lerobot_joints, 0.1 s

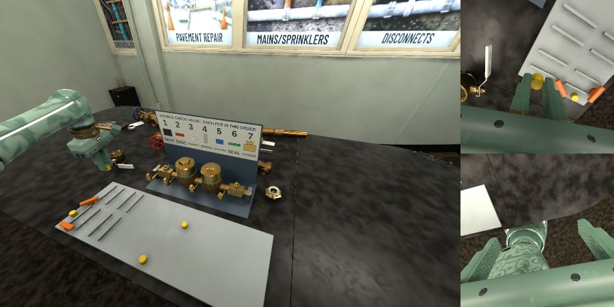R joints 160 61 -95 116 -112 157 -168, 339 -285 408, 0 -1 -100, -25 -97 1, 110. L joints 99 53 -76 58 122 -118 -45, 608 486 133, 0 1 -100, -100 -2 0, 18. Torso joints 202. Base. Head 6 36. Camera 216 9 500, 81 8 -59, 10 -100 0
{"right_j1.pos": 160.2, "right_j2.pos": 61.2, "right_j3.pos": -94.5, "right_j4.pos": 115.9, "right_j5.pos": -111.6, "right_j6.pos": 156.6, "right_j7.pos": -168.3, "right_grip.pos": 100, "left_j1.pos": 99.1, "left_j2.pos": 53.3, "left_j3.pos": -76.2, "left_j4.pos": 58.0, "left_j5.pos": 121.8, "left_j6.pos": -118.3, "left_j7.pos": -44.8, "left_grip.pos": 16, "t1.pos": 201.9, "forward.pos": 0.0, "left.pos": 0.0, "turn_left.pos": 0.0, "pan.pos": 5.7, "tilt.pos": 36.0}

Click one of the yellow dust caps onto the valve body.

{"right_j1.pos": 160.3, "right_j2.pos": 61.3, "right_j3.pos": -94.5, "right_j4.pos": 115.9, "right_j5.pos": -111.6, "right_j6.pos": 156.6, "right_j7.pos": -168.4, "right_grip.pos": 100, "left_j1.pos": 102.8, "left_j2.pos": 50.2, "left_j3.pos": -79.2, "left_j4.pos": 61.6, "left_j5.pos": 126.0, "left_j6.pos": -121.5, "left_j7.pos": -27.5, "left_grip.pos": 7, "t1.pos": 201.6, "forward.pos": 0.1, "left.pos": -0.1, "turn_left.pos": 0.0, "pan.pos": 5.6, "tilt.pos": 36.0}
